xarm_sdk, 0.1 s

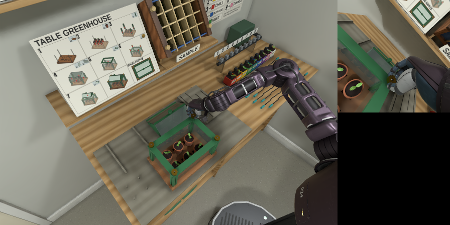R 548 -262 172, 0 -1 -100, 91 -42 0, 14, tips 11 26 104, 21 51 105, 3 53 105, -8 34 49, -18 33 44. Base. Camera 470 301 926, 20 -57 -80, -94 -35 2
arm.set_servo_cartesian([547.5, -261.6, 172.0, 180.0, 0.4, 65.4])
arm.set_gripper_position(143)
arm.move_thumb(10.8, 25.7, 103.8)
arm.move_index(21.4, 51.1, 104.7)
arm.move_middle(3.0, 52.7, 104.8)
arm.move_ring(-8.0, 33.9, 49.4)
arm.move_little(-17.8, 33.4, 44.1)
base.move(0.0, 0.0, 0.0)

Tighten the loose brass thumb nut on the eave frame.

arm.set_servo_cartesian([548.5, -262.6, 172.3, 179.6, 0.2, 46.9])
arm.set_gripper_position(2)
arm.move_thumb(14.8, 44.8, 96.8)
arm.move_index(18.4, 42.1, 101.6)
arm.move_middle(5.0, 42.7, 100.8)
arm.move_ring(-8.0, 34.9, 47.4)
arm.move_little(-17.6, 33.6, 43.7)
base.move(0.2, 0.0, 0.0)
